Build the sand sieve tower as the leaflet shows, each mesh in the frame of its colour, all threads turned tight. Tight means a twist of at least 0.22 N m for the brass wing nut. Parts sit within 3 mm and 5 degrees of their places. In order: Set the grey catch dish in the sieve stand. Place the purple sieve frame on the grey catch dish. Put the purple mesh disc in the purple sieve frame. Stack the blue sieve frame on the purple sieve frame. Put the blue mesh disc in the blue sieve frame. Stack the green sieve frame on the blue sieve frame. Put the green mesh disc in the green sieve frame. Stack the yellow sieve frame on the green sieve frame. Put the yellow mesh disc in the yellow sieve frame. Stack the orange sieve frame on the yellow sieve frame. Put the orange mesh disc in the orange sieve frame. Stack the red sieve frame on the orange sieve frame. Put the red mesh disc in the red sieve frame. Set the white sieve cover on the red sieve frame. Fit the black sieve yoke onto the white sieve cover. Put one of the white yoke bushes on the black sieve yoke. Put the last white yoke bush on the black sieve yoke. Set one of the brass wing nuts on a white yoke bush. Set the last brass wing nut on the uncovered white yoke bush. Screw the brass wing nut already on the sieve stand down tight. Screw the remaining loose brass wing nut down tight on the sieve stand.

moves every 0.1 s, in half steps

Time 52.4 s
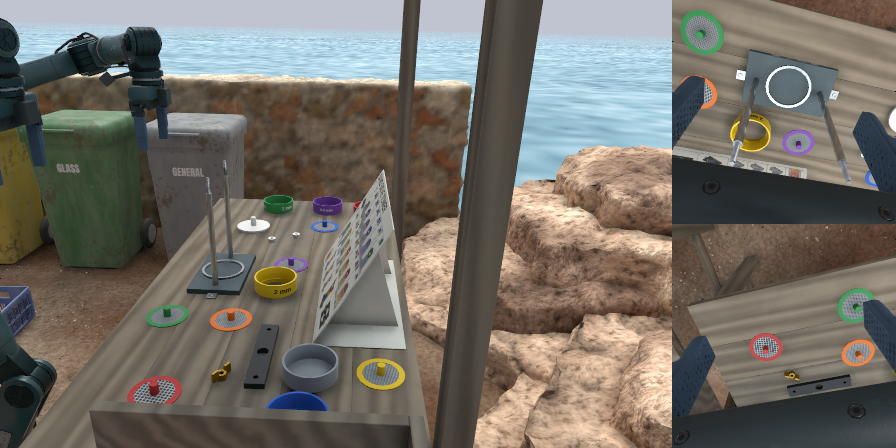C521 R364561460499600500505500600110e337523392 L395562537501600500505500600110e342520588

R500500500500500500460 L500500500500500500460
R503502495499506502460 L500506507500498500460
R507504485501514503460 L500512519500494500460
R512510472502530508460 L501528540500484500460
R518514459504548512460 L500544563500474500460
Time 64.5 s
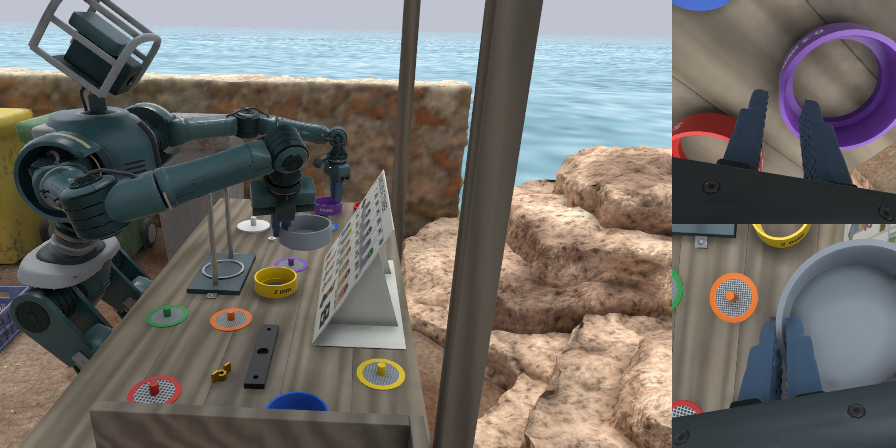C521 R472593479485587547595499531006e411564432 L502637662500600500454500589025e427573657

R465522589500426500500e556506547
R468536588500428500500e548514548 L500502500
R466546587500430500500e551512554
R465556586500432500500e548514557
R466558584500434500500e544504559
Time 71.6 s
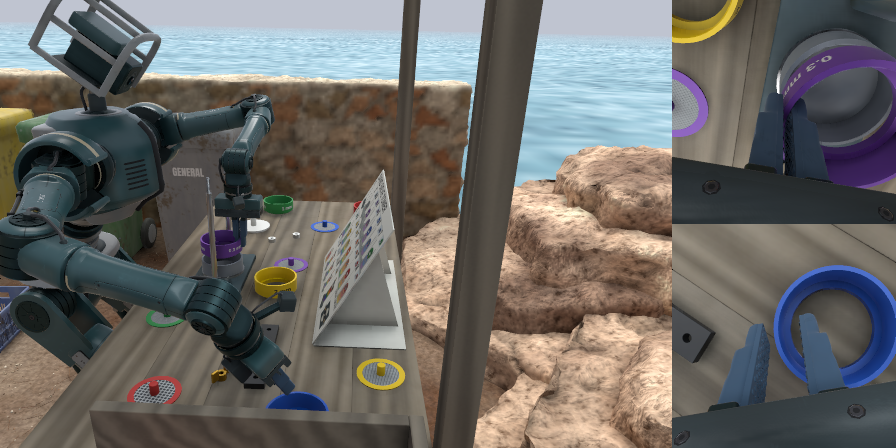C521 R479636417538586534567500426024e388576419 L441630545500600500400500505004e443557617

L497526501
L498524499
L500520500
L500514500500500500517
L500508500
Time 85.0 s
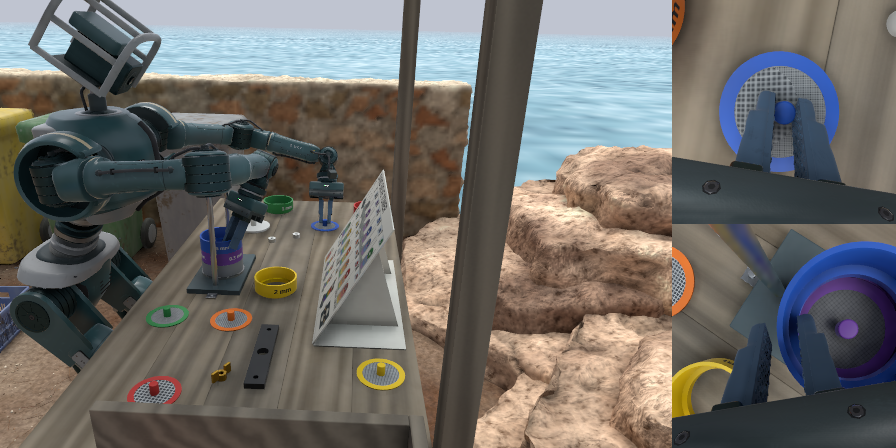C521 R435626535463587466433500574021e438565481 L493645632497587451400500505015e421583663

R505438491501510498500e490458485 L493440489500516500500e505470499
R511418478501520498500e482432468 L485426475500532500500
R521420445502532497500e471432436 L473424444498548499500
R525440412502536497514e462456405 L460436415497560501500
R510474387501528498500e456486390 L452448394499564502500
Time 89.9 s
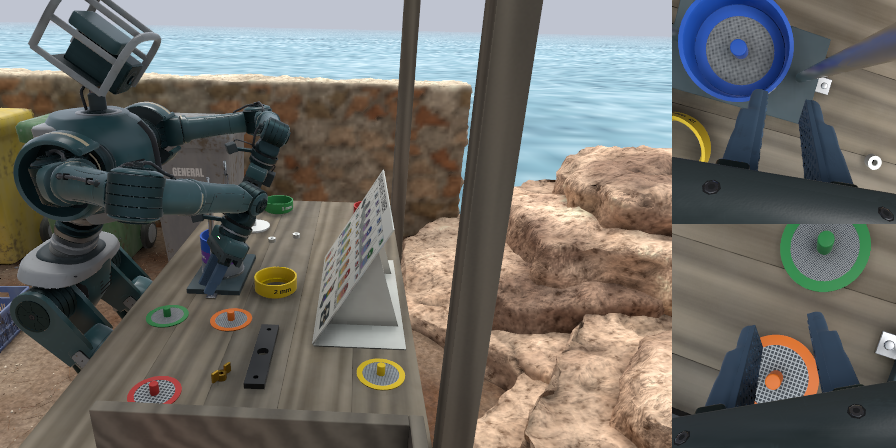C521 R431633492456587477454500589035e420563442 L441609561459591498495500600025e441565633

R519498500 L551514617502488489500e456506597
R507498500 L541520622502490489500e448508595
L527528626501492491500
L515532626502492492500
L506534625502494492500
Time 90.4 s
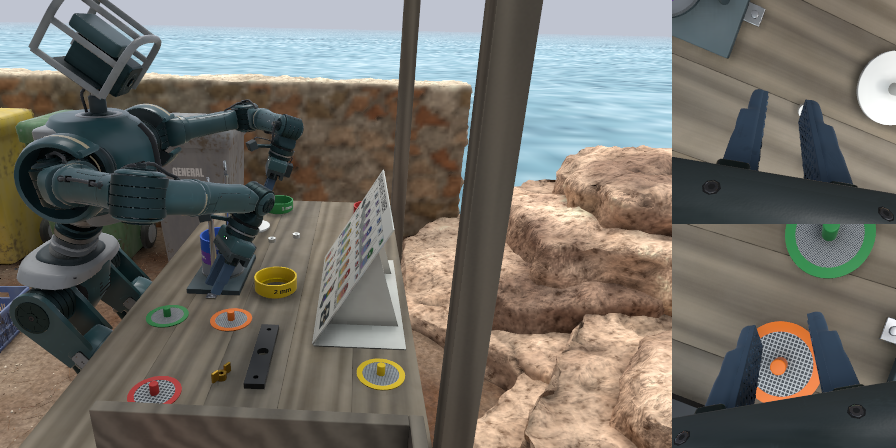C521 R434633491456587477454500589035e421563443 L450615593468594495486501599025e426568658

L501536627501494494500
L501538627502494497500e424510564
L502538625502496497500
L503540623503498495500
L503542623502498497500
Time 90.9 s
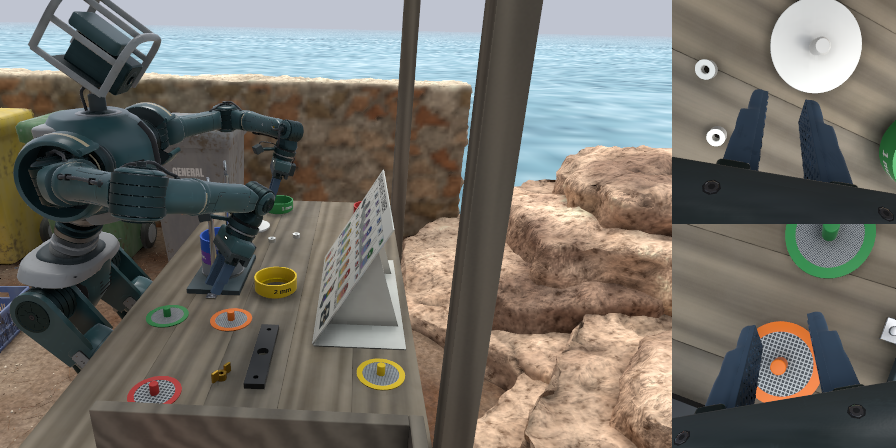C521 R434633491456587477454500589035e421563443 L450624623472596494482501598025e406572674

L506540625502496497500
L510538623
L512536612502498497500
L513532599
L511524572501498498500
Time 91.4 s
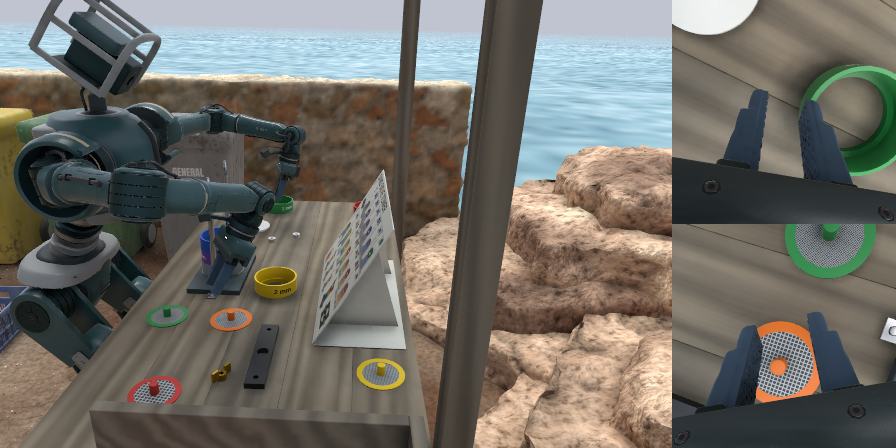C521 R434633491456587477454500589035e421563443 L452634654474596494479500598025e395574680

L506514544
L505506519501500498500
hold
hold
hold
L500500500
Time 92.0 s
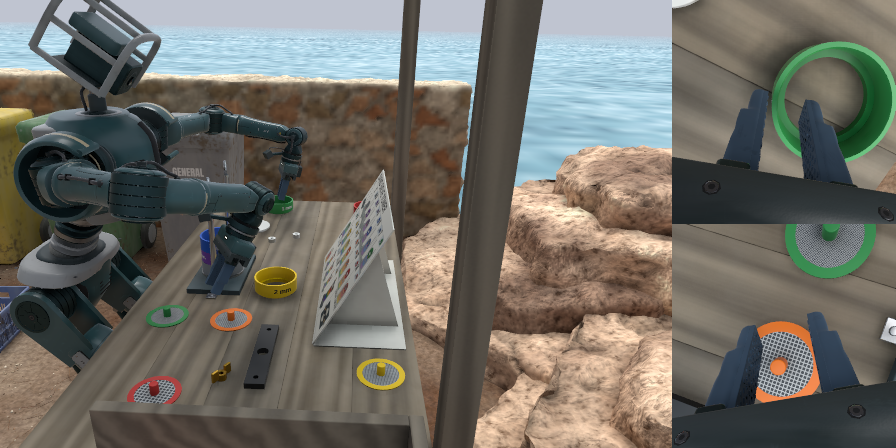C521 R434633491456587477454500589035e421563443 L454636662475597494479500598025e394575680

L498502499
L495516492
L493532489
L493540491
L496538495
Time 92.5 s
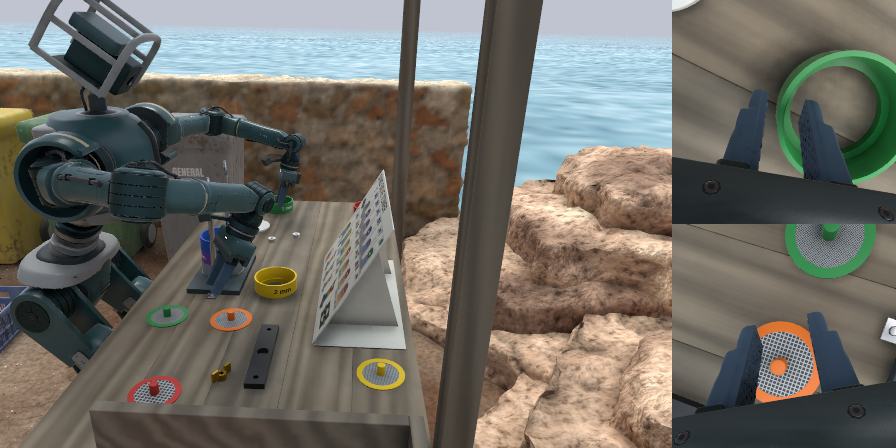C521 R434633491456587477454500589035e421563443 L453642660475597495479500598025e394576680

L498530499e505500499
L500520500
L503508499500498500500
hold
L500500500
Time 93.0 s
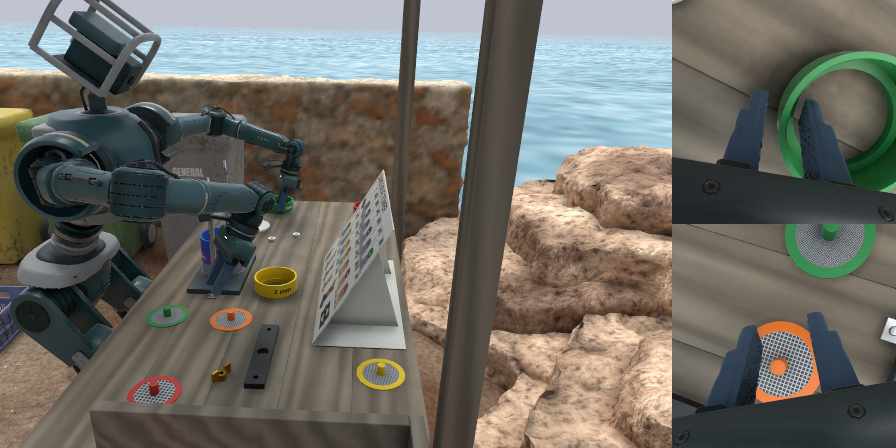C521 R434633491456587477454500589035e421563443 L453646660475597494478500598025e395576679

L498500499500500500475
hold
L500500500
hold
hold
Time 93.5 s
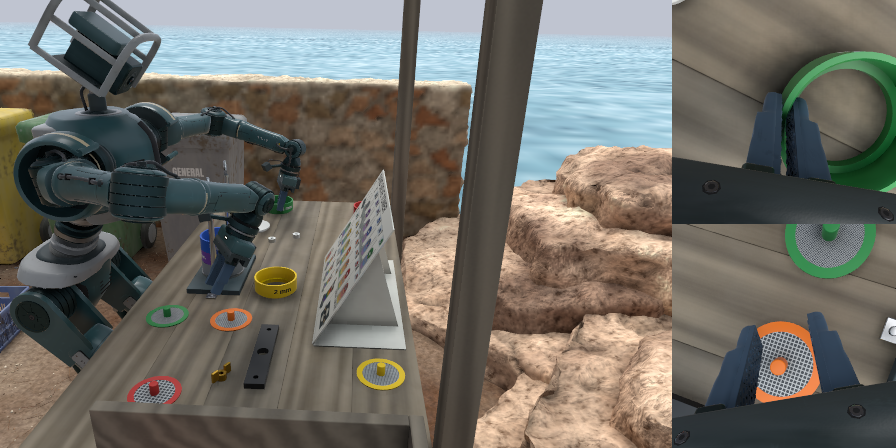C521 R434633491456587477454500589035e421563443 L453646660475597494478500598006e395576679

hold
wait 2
R487502502500502500500 L500486500
R468504502500506500500 L501468498
R440506503500516500500 L501442487500494500500
R417508506500526500500 L503424467500488500500
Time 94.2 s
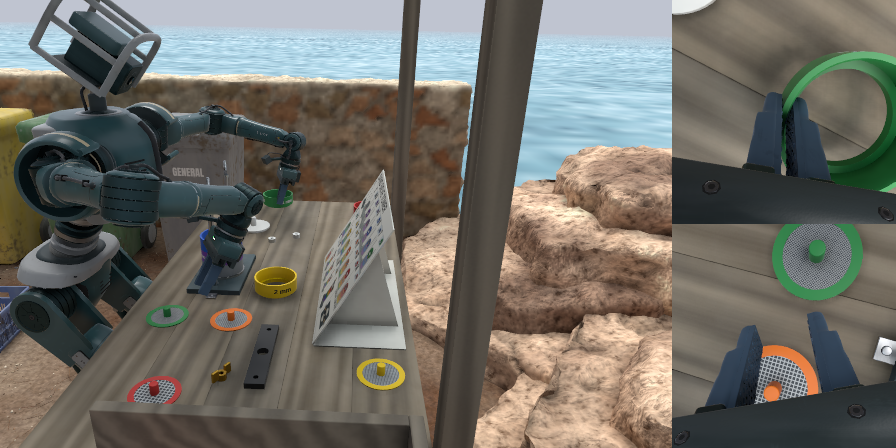C521 R427634492455587479459500591035e418563440 L453640659475597494477500597006e394575680

R404510508500532500500 L503422432502482501500
R407510507500530500500e461506465 L506430401502480501500
R430508504499520502500 L509438384500480500500e539486481
R456504504501510503500 L508442381499482502500e546480478
R480502502502504501500 L509446380499482502500
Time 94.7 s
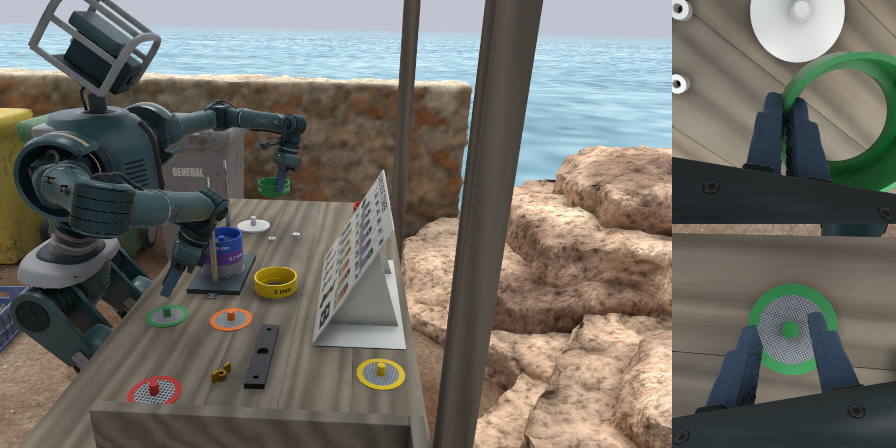C521 R408636494451587489478500598035e410565432 L454622635477597490461500592006e402571677

L510450378500482500500
R500500500 L513452377500482500500
L513454377498480499500
L514458375499478502500e565474446
L515462374499478502500
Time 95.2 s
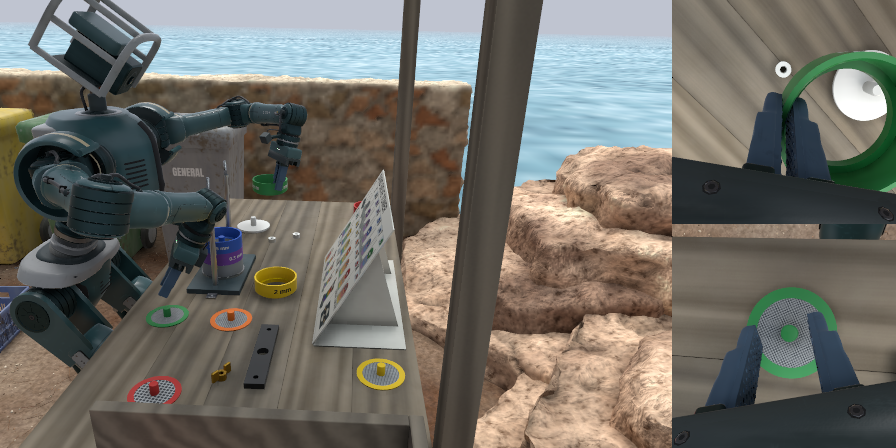C521 R407636494451587489479500598035e410565432 L457610603478597486446500584006e419566665

L518468373500476500500
L521474372500474500500
L521484372500470500500
L519494371500466500500e549480415
L509508372499460497500
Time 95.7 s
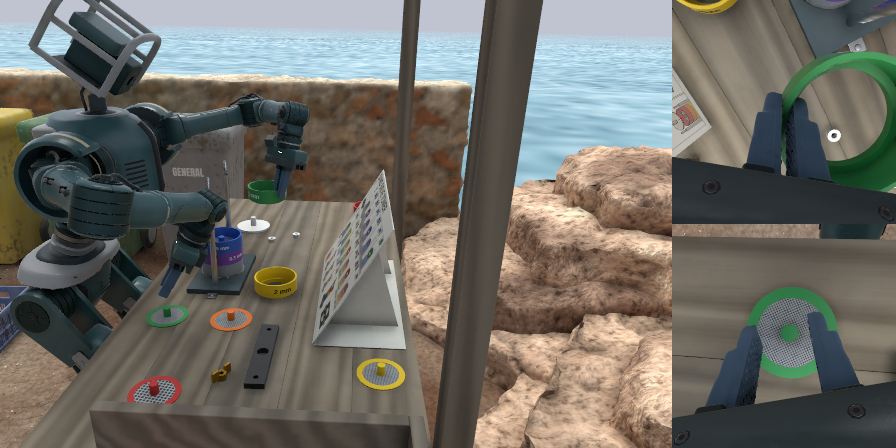C521 R407636494451587489479500598035e410565432 L463604566482597481424499565006e435561643

L491518378499456497500
L459528394498456499500
L430534414500458500500
L411530442500468500500
L408522466499478502500
